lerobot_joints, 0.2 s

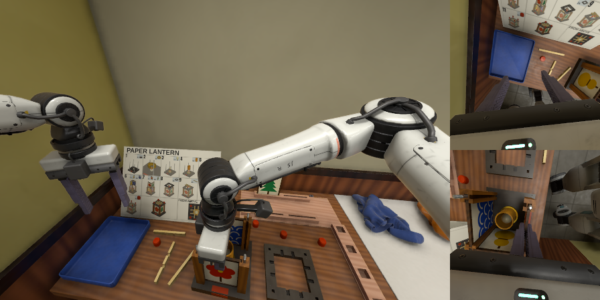R joints 104 26 -107 116 -83 75 24, 361 -69 937, 0 0 -100, -90 44 0, 5. L joints 119 29 -123 78 -61 79 -140, 540 200 1027, 0 0 -100, 0 -100 0, 80. Torso joints 380. Base. Camera 157 -25 1374, 83 -23 -50, -27 -96 0
{"right_j1.pos": 104.1, "right_j2.pos": 25.7, "right_j3.pos": -106.6, "right_j4.pos": 116.2, "right_j5.pos": -82.7, "right_j6.pos": 75.4, "right_j7.pos": 24.1, "right_grip.pos": 4, "left_j1.pos": 118.9, "left_j2.pos": 28.7, "left_j3.pos": -122.6, "left_j4.pos": 78.1, "left_j5.pos": -61.2, "left_j6.pos": 79.5, "left_j7.pos": -140.5, "left_grip.pos": 62, "t1.pos": 380.3, "forward.pos": 0.0, "left.pos": 0.0, "turn_left.pos": 0.0}

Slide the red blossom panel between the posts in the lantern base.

{"right_j1.pos": 104.1, "right_j2.pos": 25.7, "right_j3.pos": -106.7, "right_j4.pos": 116.2, "right_j5.pos": -82.8, "right_j6.pos": 75.4, "right_j7.pos": 24.1, "right_grip.pos": 15, "left_j1.pos": 118.9, "left_j2.pos": 28.7, "left_j3.pos": -122.6, "left_j4.pos": 78.2, "left_j5.pos": -61.2, "left_j6.pos": 79.5, "left_j7.pos": -140.4, "left_grip.pos": 62, "t1.pos": 380.2, "forward.pos": 0.0, "left.pos": 0.0, "turn_left.pos": 0.0}
